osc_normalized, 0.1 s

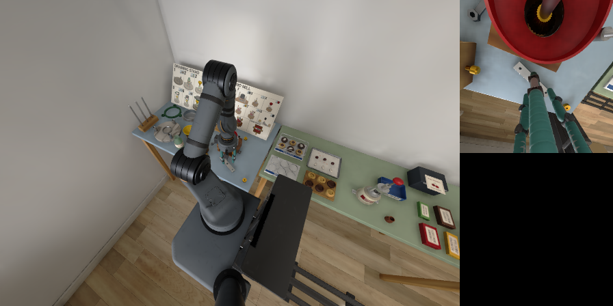R 221 -321 58, 0 0 -100, -40 -92 0, 52. Camera -26 106 847, 27 -49 -83, -88 -48 0

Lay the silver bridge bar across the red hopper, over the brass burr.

[0.000, 0.003, -0.035, 0.000, 0.000, 0.000, 0.19]
